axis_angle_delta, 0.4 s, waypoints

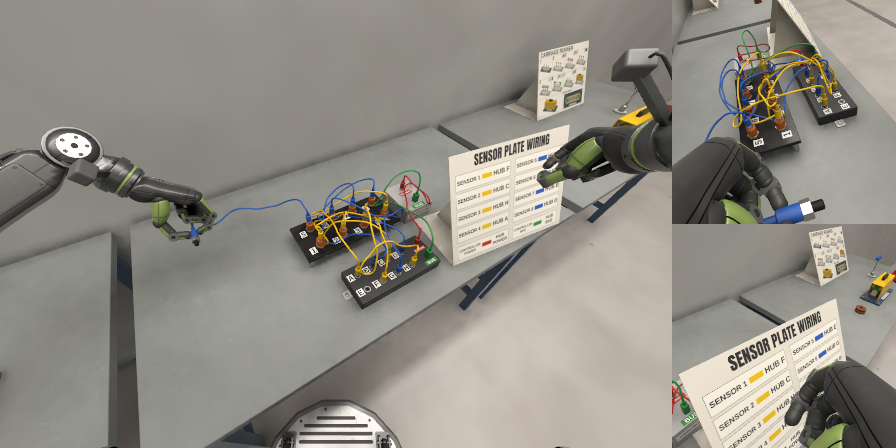R 465 -357 340, 29 36 -89, 77 -64 -1, 13, tips 18 27 106, 18 67 108, 6 43 75, -10 40 66, -21 39 59. L 425 280 215, -38 -19 -90, -57 82 7, 2, tips 18 -34 106, 18 -57 108, 7 -45 63, -10 -43 56, -22 -42 51. Base. Head 0 48. Camera 101 0 617, 67 0 -74, 0 -100 0

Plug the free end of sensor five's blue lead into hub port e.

right position: 0.0 0.0 0.0; gripper: 1.3; thumb: 0.0 0.0 0.0; index: 0.0 0.0 0.0; middle: 0.0 0.0 0.0; ring: 0.0 0.0 0.0; little: -0.1 0.0 -0.1
left position: 0.0 -3.6 4.9; rotation: 0.20 -0.05 0.98 23.8; gripper: 0.0; thumb: 0.1 -0.8 -0.4; index: 0.2 0.7 -0.4; middle: 0.0 0.1 0.1; ring: 0.0 0.0 0.0; little: 0.0 0.0 0.0
base: 0.0 0.0 0.0
head: -0.1 -0.1
